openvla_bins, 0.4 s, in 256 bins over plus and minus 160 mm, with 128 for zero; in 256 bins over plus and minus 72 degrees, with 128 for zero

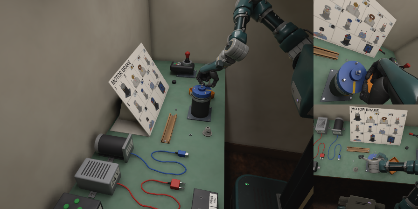R 231 -84 1010, 5 81 59, -78 -33 53, 3, tips 17 34 107, 18 60 108, 7 43 74, -10 40 65, -21 39 59. Base. Camera 682, -4 -80 -59

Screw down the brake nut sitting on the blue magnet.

127 128 127 125 73 88 0 128 130 128 129 124 128 128 128 128 128 128 128 128 128 128 128 128 128
